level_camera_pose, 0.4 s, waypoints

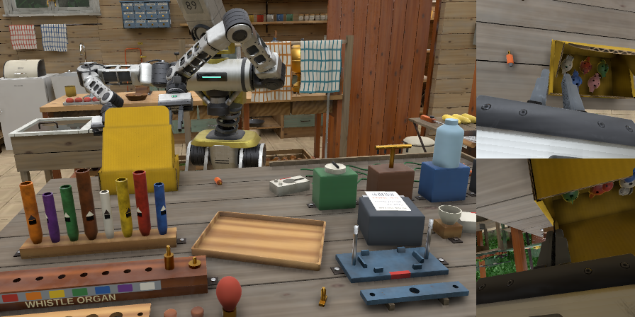R -431 349 1241, 9 60 -80, 99 0 11, 3. L -216 296 1288, 2 73 -68, -100 4 2, 22. Base. Camera 469, -1 30 95, 100 2 0
R392587560509560420599500511003 L446574572502573432400504502022 B500500500

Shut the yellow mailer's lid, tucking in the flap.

R392587560509560421599500511005 L451567573492578439405513530022
